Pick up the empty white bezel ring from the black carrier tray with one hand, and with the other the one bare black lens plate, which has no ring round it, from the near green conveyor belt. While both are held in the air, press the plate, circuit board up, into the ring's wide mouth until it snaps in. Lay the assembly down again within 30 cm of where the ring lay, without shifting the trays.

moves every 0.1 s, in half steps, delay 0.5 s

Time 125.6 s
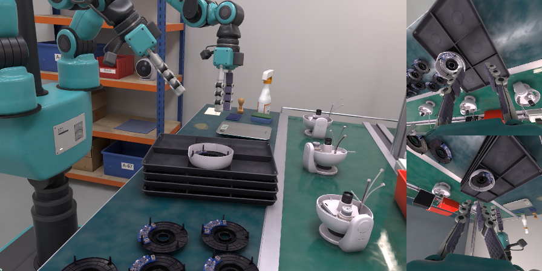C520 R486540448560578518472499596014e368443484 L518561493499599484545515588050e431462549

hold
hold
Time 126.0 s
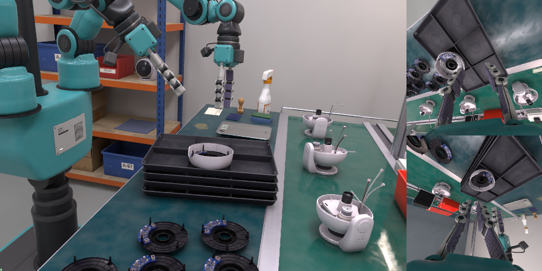C520 R486540448560578518472499596014e368443484 L518560494499599484545515588050e431461550

hold
hold
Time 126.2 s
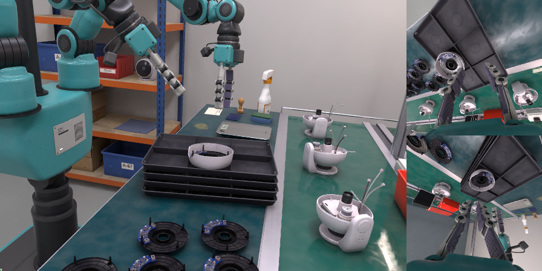C520 R486540448560578518472499596014e368443484 L518560494499599484545515588050e430461550

hold
hold
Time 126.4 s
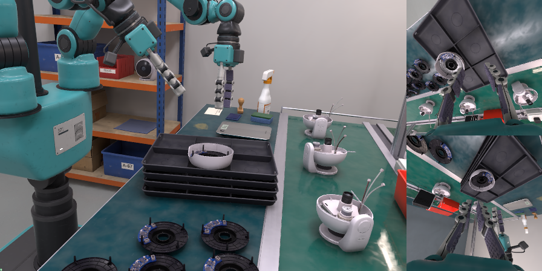C520 R486540448560578518472499596014e368443484 L518560494499599484545515588050e430461550

hold
hold
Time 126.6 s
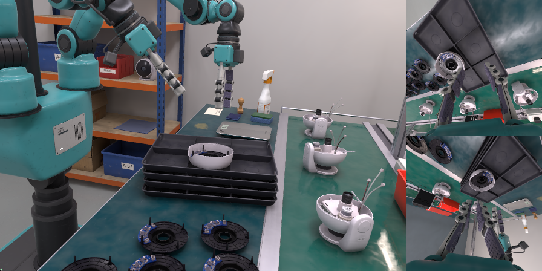C520 R486540448560578518472499596014e368443484 L518560494499599484545515588050e430461550

done
